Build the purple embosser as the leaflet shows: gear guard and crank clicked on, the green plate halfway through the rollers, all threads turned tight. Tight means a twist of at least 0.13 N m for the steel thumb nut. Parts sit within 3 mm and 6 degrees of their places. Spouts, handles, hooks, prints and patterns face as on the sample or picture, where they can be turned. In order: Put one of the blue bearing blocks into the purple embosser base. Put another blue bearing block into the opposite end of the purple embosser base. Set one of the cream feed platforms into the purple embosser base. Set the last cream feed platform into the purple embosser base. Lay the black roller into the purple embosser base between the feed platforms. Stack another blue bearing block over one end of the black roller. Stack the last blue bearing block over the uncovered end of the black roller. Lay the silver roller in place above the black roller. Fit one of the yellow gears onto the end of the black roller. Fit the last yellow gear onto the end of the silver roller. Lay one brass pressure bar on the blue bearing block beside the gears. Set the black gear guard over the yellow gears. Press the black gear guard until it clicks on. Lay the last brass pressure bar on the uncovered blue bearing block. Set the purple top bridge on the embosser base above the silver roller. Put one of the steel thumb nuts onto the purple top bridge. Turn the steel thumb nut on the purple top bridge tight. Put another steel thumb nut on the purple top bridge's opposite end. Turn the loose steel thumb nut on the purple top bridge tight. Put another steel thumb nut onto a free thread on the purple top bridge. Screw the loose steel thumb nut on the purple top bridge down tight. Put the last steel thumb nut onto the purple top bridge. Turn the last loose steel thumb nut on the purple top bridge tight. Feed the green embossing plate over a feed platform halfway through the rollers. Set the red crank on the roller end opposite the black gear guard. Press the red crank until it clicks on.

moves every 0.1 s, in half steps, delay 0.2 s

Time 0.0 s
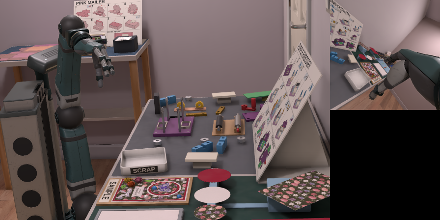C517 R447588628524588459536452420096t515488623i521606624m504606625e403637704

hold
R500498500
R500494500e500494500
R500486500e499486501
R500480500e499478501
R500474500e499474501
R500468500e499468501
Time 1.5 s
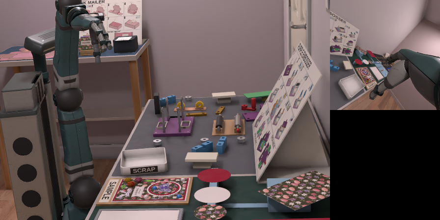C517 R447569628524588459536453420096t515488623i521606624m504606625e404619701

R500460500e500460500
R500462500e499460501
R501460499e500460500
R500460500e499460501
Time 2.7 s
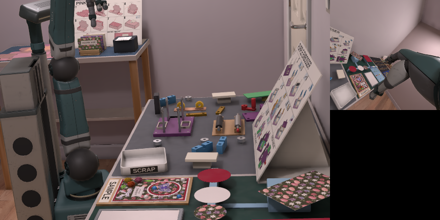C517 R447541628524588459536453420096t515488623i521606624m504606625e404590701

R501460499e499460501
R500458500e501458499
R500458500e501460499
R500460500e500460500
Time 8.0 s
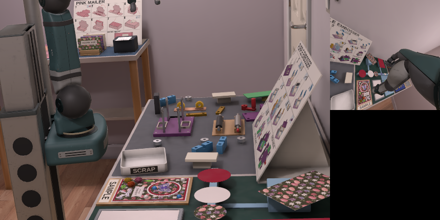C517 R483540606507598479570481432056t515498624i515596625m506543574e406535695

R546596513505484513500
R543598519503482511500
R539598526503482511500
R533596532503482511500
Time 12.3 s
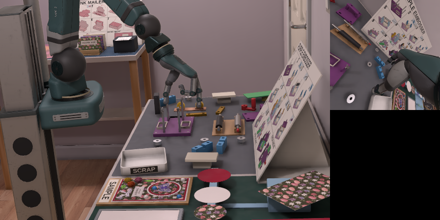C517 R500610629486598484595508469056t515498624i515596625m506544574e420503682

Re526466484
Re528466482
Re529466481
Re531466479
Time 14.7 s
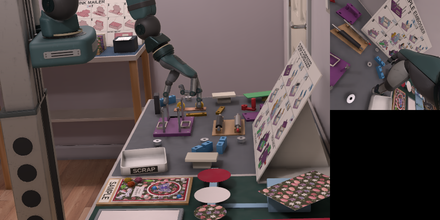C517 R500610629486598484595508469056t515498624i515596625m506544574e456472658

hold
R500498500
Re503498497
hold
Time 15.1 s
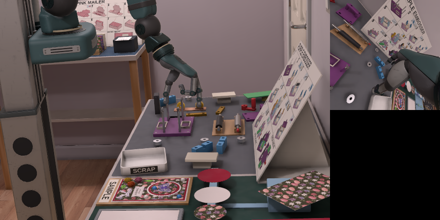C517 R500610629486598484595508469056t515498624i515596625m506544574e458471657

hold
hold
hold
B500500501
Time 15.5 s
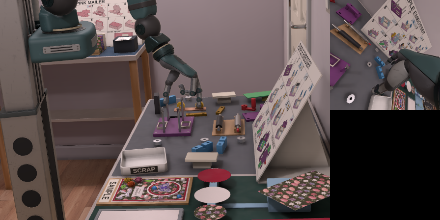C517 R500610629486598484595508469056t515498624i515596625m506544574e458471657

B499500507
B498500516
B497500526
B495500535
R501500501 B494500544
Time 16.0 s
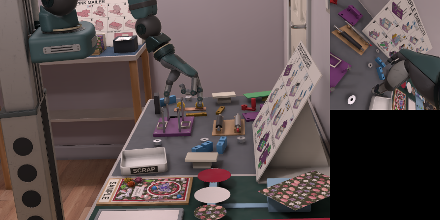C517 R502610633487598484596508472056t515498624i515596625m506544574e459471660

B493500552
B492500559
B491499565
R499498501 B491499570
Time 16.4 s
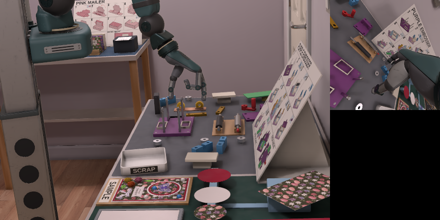C517 R505610645489598483598508483056t515498624i515596625m506544574e459471666

B491499574
B490499577
B489499580
B489499581
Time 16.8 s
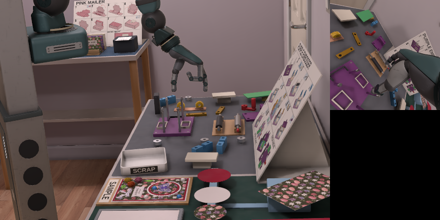C517 R508610668493598481600508504056t515498624i515596625m506544574e458471679

B489499581
B489499581
B490499578
B490499574
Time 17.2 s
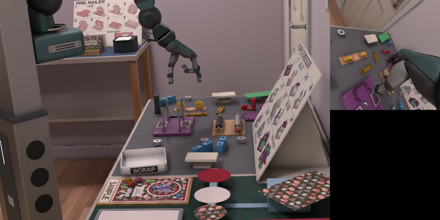C517 R504610695498598480596508528056t515498624i515596625m506544574e454471694

B491499570
B491499566
B492499559
B493499551
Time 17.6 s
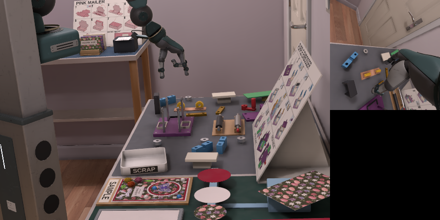C517 R496610719502598480587508549056t515498624i515596625m506544574e447471706

B495499543
B496499535
R500500500 B497500526
R501500499 B498500517
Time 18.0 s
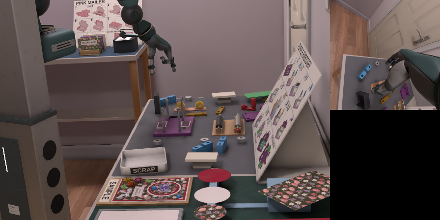C517 R486610734506598480578508562056t515498624i515596625m506544574e440471714

B499500508
hold
hold
R500510500
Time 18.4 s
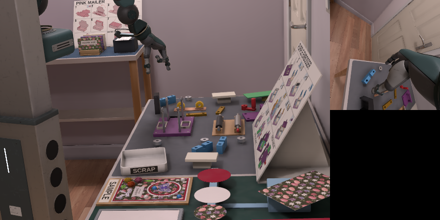C517 R483610739507598481574508567056t515498624i515596625m506544574e438471716

R500526500
R501546499
R501560499
R500566500
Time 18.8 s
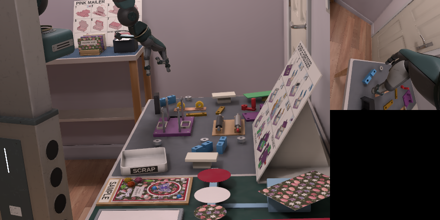C517 R483612739507598481574508567056t515498624i515596625m506544574e440473717

R500562500
R500546500
R500528500
R500514500
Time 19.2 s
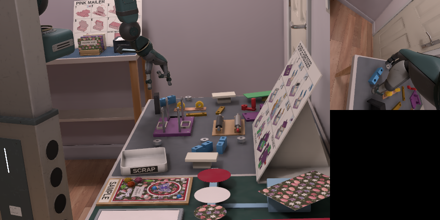C517 R483626739507598480574508567056t515498624i515596625m506544574e449484721

hold
hold
hold
hold
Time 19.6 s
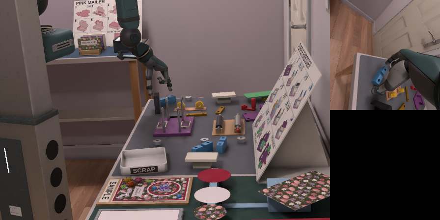C517 R483630739507598480574508567056t515498624i515596625m506544574e451488722

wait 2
R498516496
R496530493500502500500
R498532493
R505526491500502500500
R517514485500506500500
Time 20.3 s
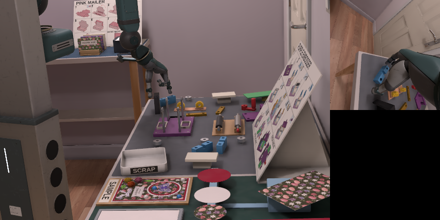C517 R482634738506598480575508566056t515498624i515596625m506544574e454492723

R526504478500508500500
R529500472501508499500
R523498472500508500500
R515494481500506500500
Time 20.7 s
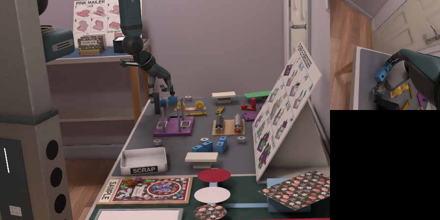C517 R486637735506598480577508563056t515498624i515596625m506544574e456494721

R508486494501504499500
R503472500503504500500
R501464501504506501500
R501472501507512501500
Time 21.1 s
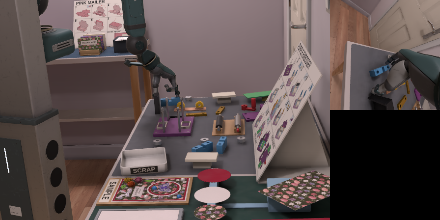C517 R489635731505598480580508560056t515498624i515596625m506544574e456493718

R501486501513518501500
R503494503517524502500
R503496503520530502500
R501496501521530504500
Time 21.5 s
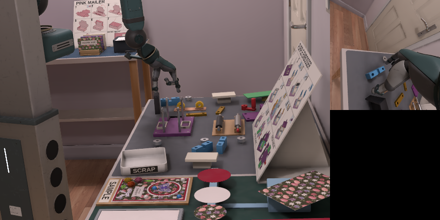C517 R489630732503599487586504551056t515498624i515596625m506544574e454488716

R501496501521530504500
R503496503523530502500
R501496501521530501500
R501498501521528501500
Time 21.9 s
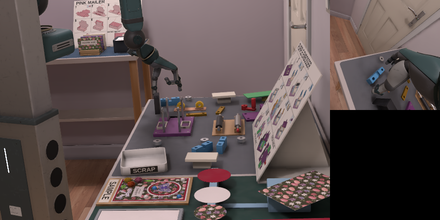C517 R490629733499600501594500533056t515498624i515596625m506544574e454489716

R501498501520526502500
R503498500514518502500
R501498499510512501500
R500498500
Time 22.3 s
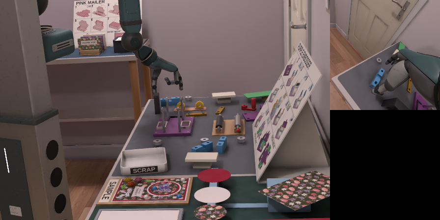C517 R490628734500598518599498512056t515498624i515596625m506544574e455490715

hold
hold
hold
hold
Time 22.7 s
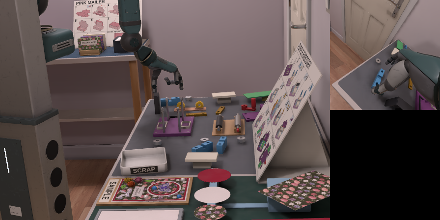C517 R490628734500598522600498507056t515498624i515596625m506544574e455490715

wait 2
R504508496497498500500
R507518493
R508530494497498500500
R503536497
R501532499
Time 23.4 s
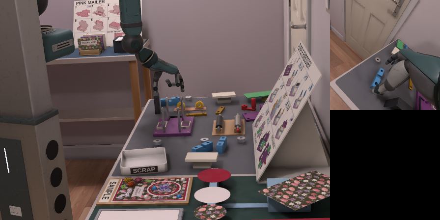C517 R491631733500598520600498508056t515498624i515596625m506544574e457493715

R499526499
R499514499
R500504500
hold
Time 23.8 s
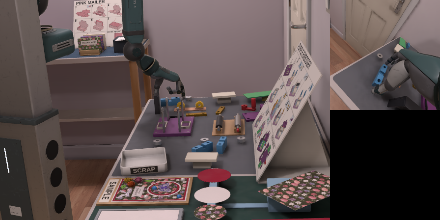C517 R491637733500598520600498508056t515498624i515596625m506544574e460498716

hold
Rt500506500i500494500
hold
Rt500506500i500494500
Rt500506500i500494500
Rt500506500i500494500
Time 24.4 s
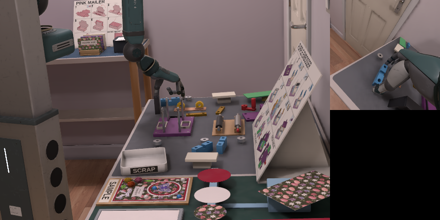C517 R491637733500598520600498508049t515503624i515590625m506544574e460498716

Rt500506500i500499500
Rt501509500i501491500m500500499
Rt501518500i502482500m500500497
Rt501524498i502473498
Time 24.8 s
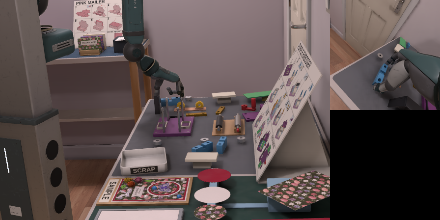C517 R491637733500598520600498508044t515507624i515588625m506544574e460498716

Rt501524498m500500497
Rt502525497i502474497m500500497
Rt502526497i502475497m500500497
Rm500500497
R500498500
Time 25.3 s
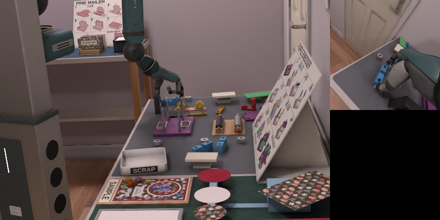C517 R491637733500598520600498508043t515507624i515586625m506544570e460498716

R500484500t501525497m500500497
R500462500
R500434500
R500412500m500500497
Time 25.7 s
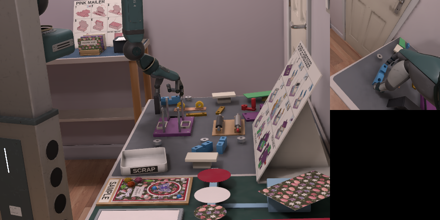C517 R491635733500598520600498508042t515507624i515586625m506544567e459497715

R501406496
R504414490500502500500
R511438474500508500500m500501499
R519462454500512500500
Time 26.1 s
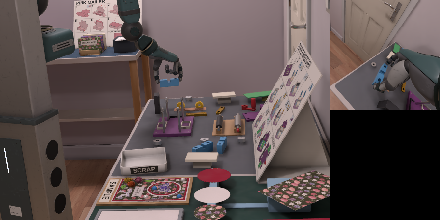C517 R492614732501598519600498507042t515507624i515586625m506544564e447477711

R529482428500518500500
R537496408500524500500
R540500400500526500500
R540500394499526501500
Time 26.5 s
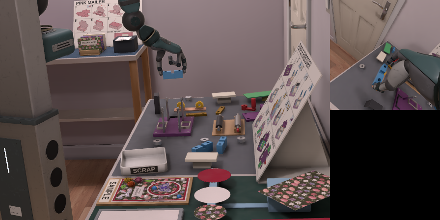C517 R496609721503598519600498496043t515507624i515586625m506545563e445473705

R541500393499526501500
R540500394500526500500
R536500404499522499500
R530500416499518499500
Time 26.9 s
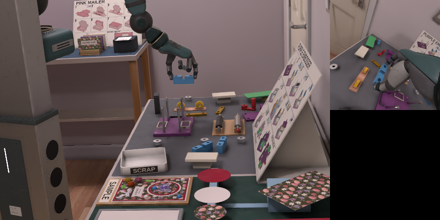C517 R505609699506598519597499477043t515507624i515586625m506545563e447474693

R520504441499512499500
R510506469500506500500
R502506486
hold
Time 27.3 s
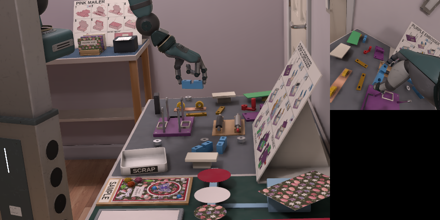C517 R511610685508598518594498466043t515507624i515586625m506545563e449476685

R500500497499500499500
hold
hold
B499500501
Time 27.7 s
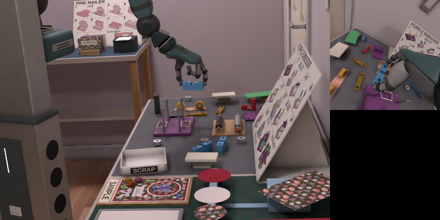C517 R511610683508598517594498466043t515507624i515586625m506545563e449477684

B491500508
B477500520
R499498499 B462499534
B451498543
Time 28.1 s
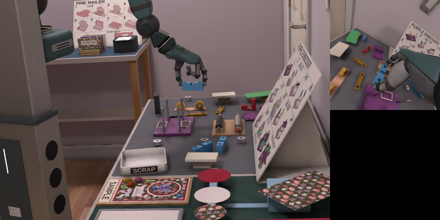C517 R510610684508598517594498467043t515507624i515586625m506545563e449477683

R497498500 B446498547
R499500501500500500500 B448498544
R501500501 B456498538
B470499526
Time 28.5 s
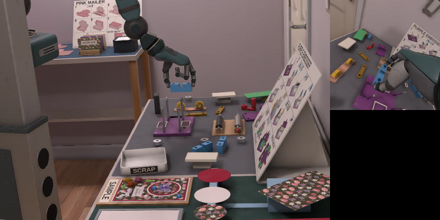C517 R500610680506598519598498479043t515507624i515586625m506545563e440477674

B486500512
R503500503
hold
hold
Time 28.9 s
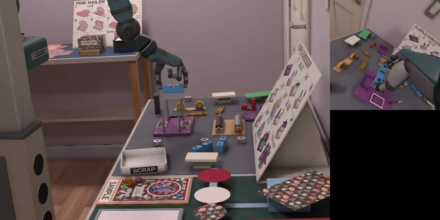C517 R495610678505598519599498486043t515507624i515586625m506545563e434477666

hold
R499500499
hold
hold
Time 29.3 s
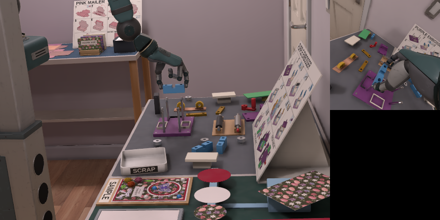C517 R495610678505598519599498486043t515507624i515586625m506545563e434477666

hold
R499508499
R499516499500500497500
R499512499
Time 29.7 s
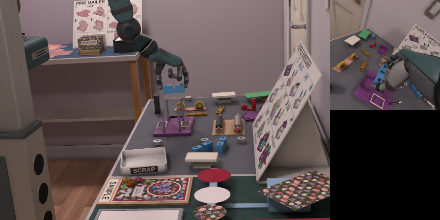C517 R495610678505598519599498486043t515507624i515586625m506545563e434477666

hold
R500500500
hold
hold
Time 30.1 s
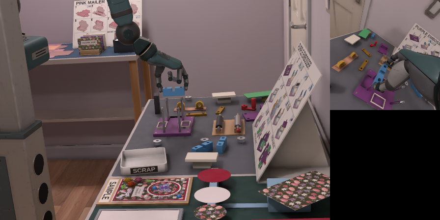C517 R495612678506598519599497486043t515507624i515586625m506545563e436478666

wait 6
R500502500
R500506500
R500510500
R500510500
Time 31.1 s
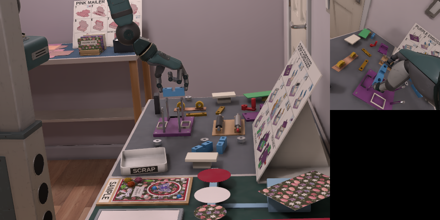C517 R495613678506598519599497486043t515507624i515586625m506545563e436479666

R500510500
R500510500
hold
hold
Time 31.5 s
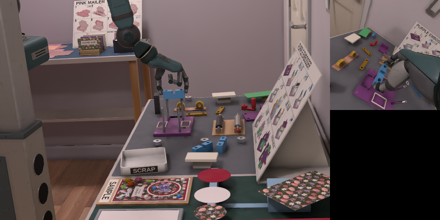C517 R495615678506598519599497486043t515507624i515586625m506545563e437480666

hold
R500508500
R500514500
R500516500
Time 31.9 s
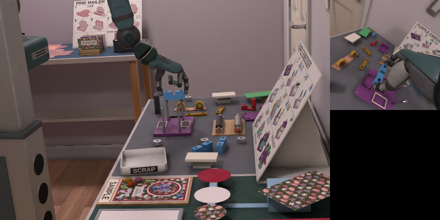C517 R495616678506598519599497486043t515507624i515586625m506545563e438481666

R500512500
hold
R500510500
hold
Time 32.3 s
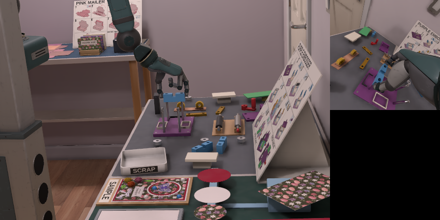C517 R495618678506598519599497486043t515507624i515586625m506545563e439483667

hold
R501504499
R501502499
R503502497
R504502498
R503502500
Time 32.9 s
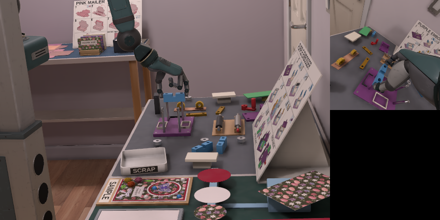C517 R495617678506598519599497486043t515507624i515586625m506545563e439483667

R500502500
R499502499
R497502500
R494504500
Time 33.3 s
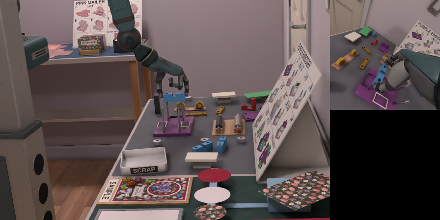C517 R495617678506598519599497486043t515507624i515586625m506545563e439483666

hold
R500502500
R503500500
R503502500
